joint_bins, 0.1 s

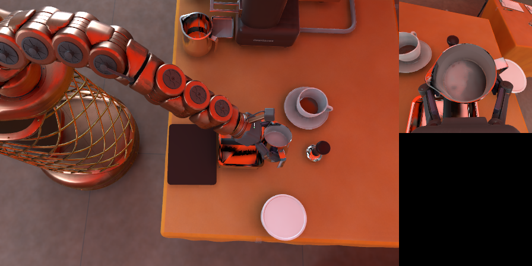R joints 41 16 -22 16 112 3 -102, 856 -213 163, 83 -20 -51, -6 -96 26, 76. Torso joints 592. Camera 648 -432 1024, -1 27 -96, 100 4 0

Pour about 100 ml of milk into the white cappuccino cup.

104 132 143 126 114 123 118 176 128
